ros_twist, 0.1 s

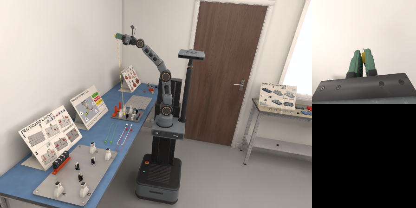R 137 -438 791, 17 -95 25, -98 -18 0, 10. Base. Camera 1792 126 987, -91 -12 -41, -16 98 7

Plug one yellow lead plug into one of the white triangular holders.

twist: {linear: {x: 0.000, y: 0.000, z: 0.000}, angular: {x: 0.00, y: 0.00, z: 0.00}}
gripper: {position: 0.000}
cmd_vel: {linear: {x: 0.265, y: 0.000}, angular: {z: -0.01}}
